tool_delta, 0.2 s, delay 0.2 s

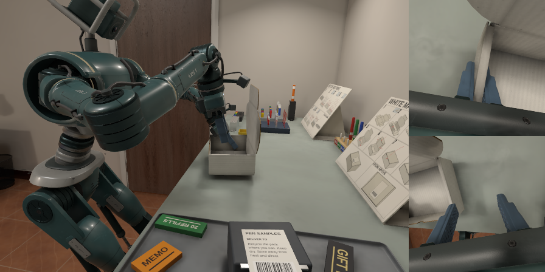R 55 179 679, 27 95 15, -5 16 -99, 60. L 127 314 995, 60 80 -1, -5 2 -100, 9. Base. Camera 1165, 0 27 96, 100 -1 0

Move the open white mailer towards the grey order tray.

R500500500 L500500500500500500491 B527448526
